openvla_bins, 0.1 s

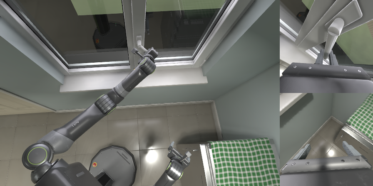R 251 356 965, 38 -15 91, 75 63 -21, 110. L 49 -245 931, 6 -55 83, 69 -58 -43, 18. Camera 2101, 0 -31 -95

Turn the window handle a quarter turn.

128 128 128 128 128 128 255 132 126 124 129 141 124 0
